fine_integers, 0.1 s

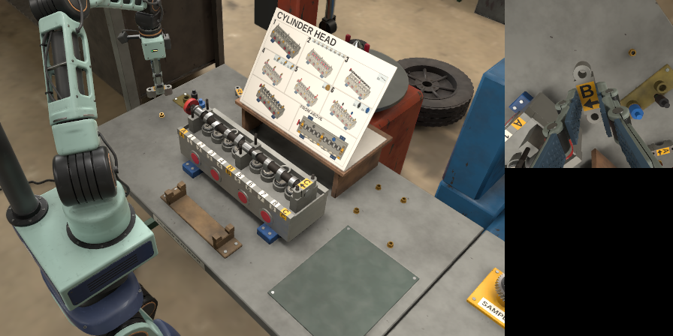R 443 403 211, 0 1 -100, 43 90 1, 21. Base. Camera -175 -737 1120, 47 53 -71, 75 -66 0
44312,40289,21078,-6972,-30613,-164,2140,0,0,0

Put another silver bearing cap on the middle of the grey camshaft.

44936,36148,24178,-11566,-29244,18,0,-3,6,1
